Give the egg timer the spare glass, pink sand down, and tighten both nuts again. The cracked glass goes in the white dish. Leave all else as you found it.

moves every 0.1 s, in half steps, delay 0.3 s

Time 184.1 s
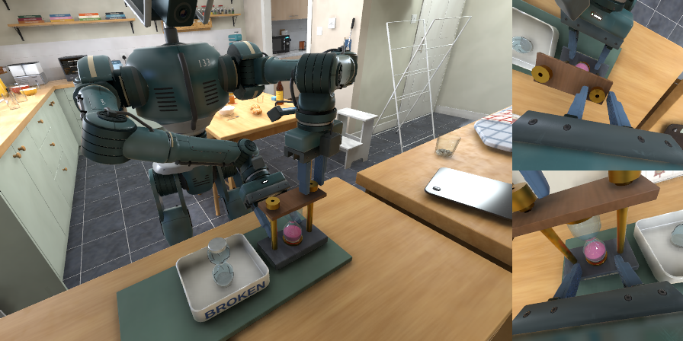C529 R510598355541555427413501451061e427539360 L522572356500600500570501572035e552526425

L502502498500380500500
L502502498500380500500
L500502498502380500487
L500502498502410500500
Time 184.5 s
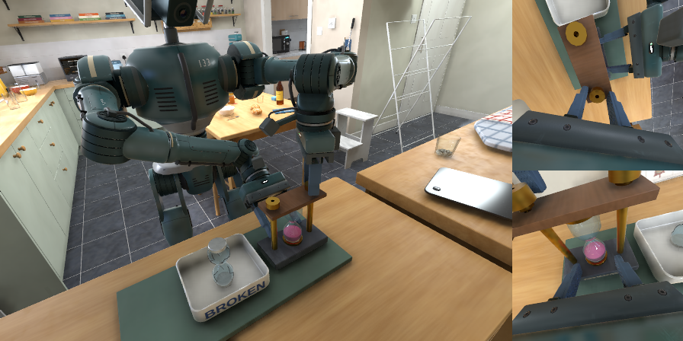C529 R510598355541555427413501451061e427539360 L522572357500600500489501599035e552526425

L500502498500458500500
hold
hold
L502502498500532500495
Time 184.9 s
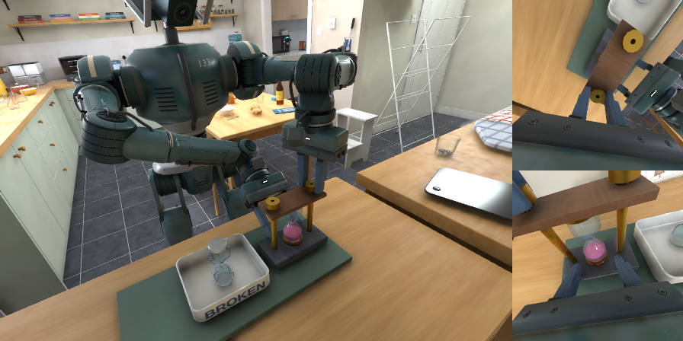C529 R510598355541555427413501451061e427539360 L522572357500600500425500566026e552526425

L502502498500578500500
L502502498500608502500
L502502498500620500500
L502502498500622500500
